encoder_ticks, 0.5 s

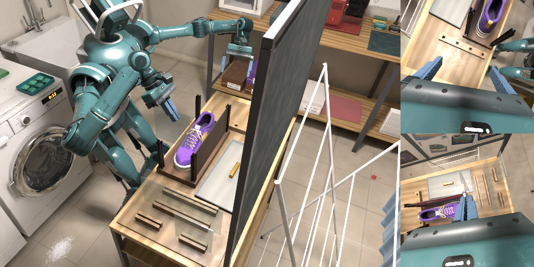R joints 98 67 -53 118 -98 110 54, 428 -335 367, 56 -11 -82, -19 -98 1, 3. L joints 87 41 -64 76 -73 95 -51, 539 177 250, -1 -50 -86, -100 0 1, 110. Torso joints 387. Base. Camera 705 -1061 1028, -18 70 -69, 96 27 2
3162,2814,1446,3389,936,3305,2663,3,3039,2509,1316,2911,1217,3127,1473,110,387,0,0,2048

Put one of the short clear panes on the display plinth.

3214,2799,1356,3414,943,3267,2719,0,3039,2509,1316,2910,1217,3128,1473,110,387,0,0,2048
